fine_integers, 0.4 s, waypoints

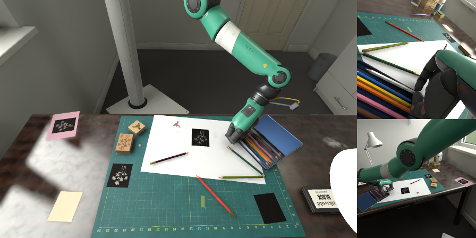R 737 -91 760, 5 -1 -100, -25 -97 0, 0, tips 24 45 134, 27 69 136, 9 54 93. Camera 824 -549 1341, -43 48 -76, 72 69 3
73725,-9081,76042,31086,-3939,776,0,2401,4456,13371,2744,6867,13643,876,5446,9272

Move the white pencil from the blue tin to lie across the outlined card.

73706,-9071,76278,31087,-3937,769,52,2415,4831,13131,2784,6629,13428,877,5387,8771
